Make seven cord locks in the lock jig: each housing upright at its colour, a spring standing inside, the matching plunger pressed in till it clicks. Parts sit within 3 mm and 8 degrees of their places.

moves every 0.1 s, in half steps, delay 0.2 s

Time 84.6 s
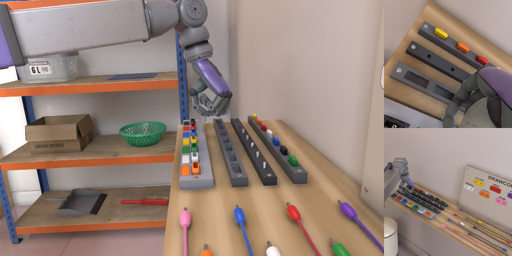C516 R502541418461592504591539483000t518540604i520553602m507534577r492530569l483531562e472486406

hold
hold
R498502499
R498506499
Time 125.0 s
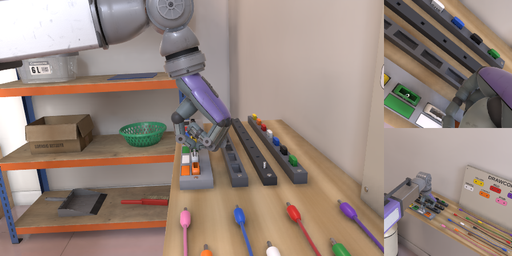C516 R497543369461592500592539492000t518540603i520553602m507534579r492529571l482531564e466488364

hold
R499500506
R499500511
R499504511
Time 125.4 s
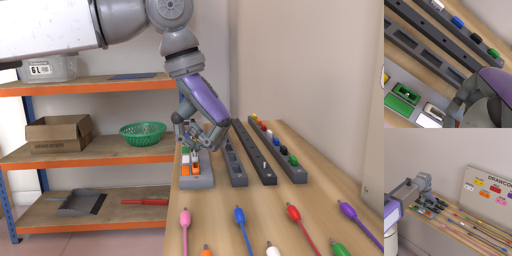C516 R497543369461592500592539492000t518540603i520553602m507534579r492529571l482531564e466488364

R499506506
R498506504
R499504502
R497504501
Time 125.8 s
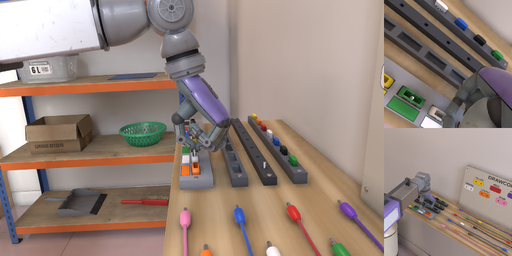C516 R497544371461592500592539492000t518540603i520553602m507534579r492529571l482531564e466489365

R498502499
hold
hold
hold
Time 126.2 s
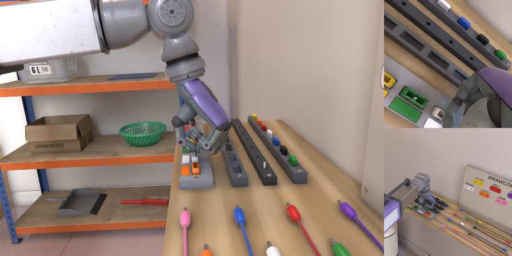C516 R497545371461592500592539492000t518540603i520553602m507534579r492529571l482531564e466490366

R498496499
R498494499
R499494497
hold
R498498499
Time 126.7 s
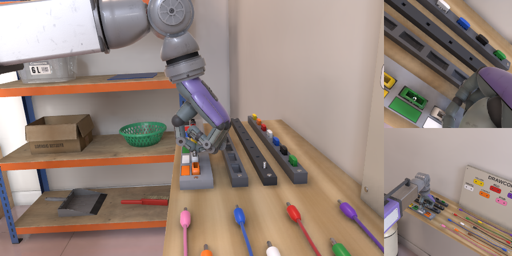C516 R497545371461592500592539492000t518540603i520553602m507534579r492529571l482531564e466490366

R497500501
hold
R498502499
hold
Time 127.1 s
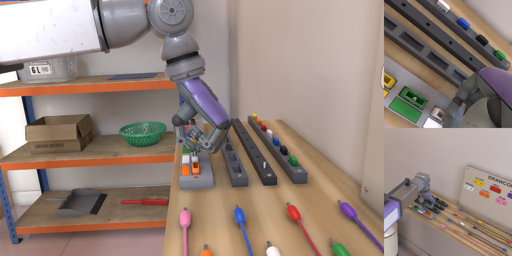C516 R497545371461592500592539492000t518540603i520553602m507534579r492529571l482531564e466489366

hold
hold
Ri500499500
Rt500501500i500499500
Rt500499500i500501500r500501500l501500500
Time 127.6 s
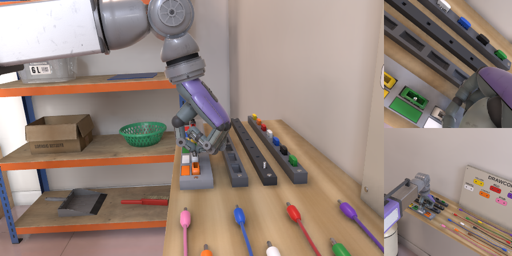C516 R497545371461592500592539492000t518540603i520553602m507534579r492529571l482531564e466490366

Rt500497500i499504501m500501503r500500502l500500502
Rt500497501i499505501m500501504r500501503l500500504
Rm500501505r499500504l500500504
Rt500500501m500501503r499501503l500501503
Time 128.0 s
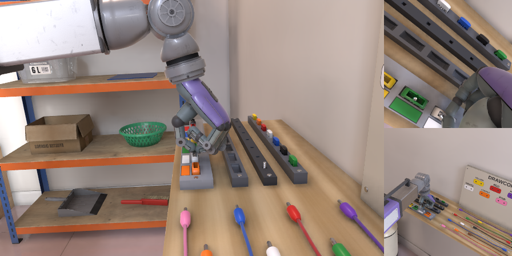C516 R497545371461592500592539492000t518540603i520554602m507534579r492530571l482531564e466490366

Ri500503502m499501502r499501502l500501502
Ri499503502
Rt500500499
Ri499504502
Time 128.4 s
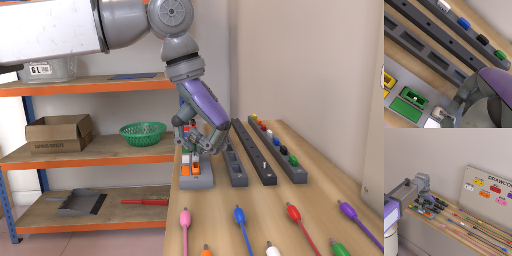C516 R497545371461592500592539492000t518538604i519556602m507535584r491531576l482532568e466490366

Ri499504503
hold
R498498499m500500501l501500501
R498494499i500499499r500500501
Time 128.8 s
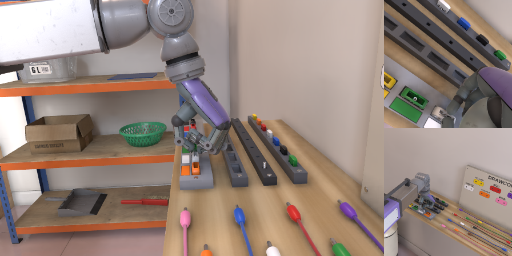C516 R497545371461592500592539492000t518538604i519558603m506536584r491531576l482532568e466490366

Rm500500502l501500502
R496492498r500500501
R496488498m500501501
R503484486l500501501
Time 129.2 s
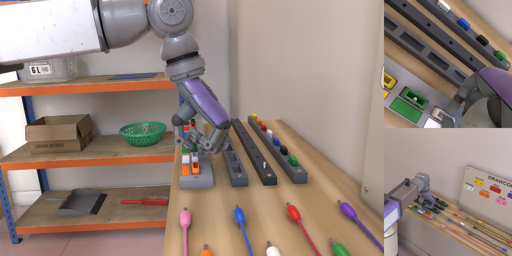C516 R497545371461592500592539492000t518538603i519559604m506536585r491531577l482532569e466489366

R512482464
R513486457
R508490472
hold
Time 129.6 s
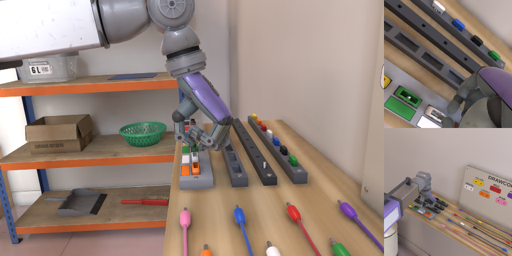C516 R498542369461592500592539493000t518538603i519559604m506536586r491531578l482532570e467487363

hold
hold
R532502490501516498500
R566504482501530498500
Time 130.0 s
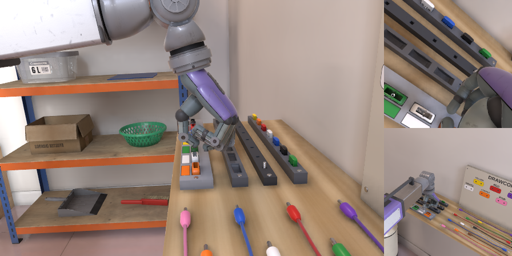C516 R499541365461592500592539492000t518538603i519559604m506536586r491531578l481532570e468487361

R592506476500540500500
R594506475500542500500
R583508475500540500500
R565508480501538498500
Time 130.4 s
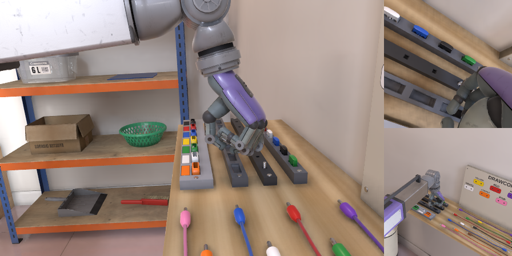C516 R509542363461592507589539478000t518538603i519559604m506536586r491531578l481532570e478487360

R538510488499524497500
R517512493
R504512497
R500508500500500500500
